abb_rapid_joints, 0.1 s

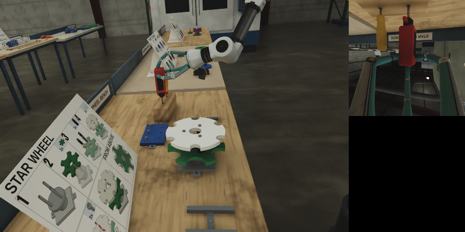R joints -60 119 10 109 -29 -53 86, 679 -431 228, 94 -15 -29, 28 84 46, 37, tips 0 -28 202, 26 17 198, -12 10 195. Torso joints 477. Base. Camera 428 548 515, 18 -87 -45, -98 -16 -9
MoveAbsJ [-60.1,119.4,9.7,108.6,-28.8,-52.7,86.5], vmax, fine, tool0;
g_MoveTo 36.9;
Set_thumb [0.0,-28.4,201.6];
Set_index [26.0,16.6,198.0];
Set_middle [-11.9,9.6,195.1];
Set_torso [476.6];
Set_base [0.0,0.0,0.0];

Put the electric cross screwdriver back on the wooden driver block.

MoveAbsJ [-61.7,119.8,10.2,107.9,-29.4,-53.3,87.4], vmax, fine, tool0;
g_MoveTo 22.2;
Set_thumb [0.0,-16.3,198.6];
Set_index [9.4,5.3,193.0];
Set_middle [-4.2,5.2,192.0];
Set_base [0.1,0.1,0.0];
